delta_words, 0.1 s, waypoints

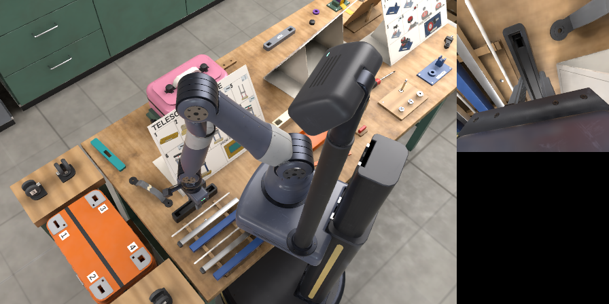R -122 1346 670, 0 100 1, -66 0 75, 29. Base. Camera 2189, 0 84 55, 100 0 0

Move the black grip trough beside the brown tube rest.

R down 2 away 1 tipnear 1 open 21 B500500500
